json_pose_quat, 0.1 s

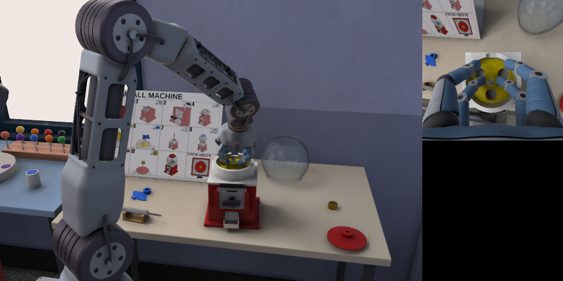R 776 -225 188, 49 11 -86, 12 -99 -6, 39, tips 18 -28 147, 18 28 147, -18 13 147, -18 -21 149. Base. Camera -308 -373 728, 89 18 -41, 19 -98 -1
{"arm": {"position": [0.776, -0.225, 0.188], "rotation": [0.046, -0.964, -0.050, -0.258], "gripper": 0.039, "thumb": [0.018, -0.028, 0.147], "index": [0.018, 0.028, 0.147], "middle": [-0.018, 0.013, 0.147], "ring": [-0.018, -0.021, 0.149]}, "base": [0.000, 0.000, 0.000]}

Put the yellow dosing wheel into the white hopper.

{"arm": {"position": [0.776, -0.225, 0.185], "gripper": 0.040, "middle": [-0.018, -0.002, 0.141], "ring": [-0.018, -0.008, 0.145]}}
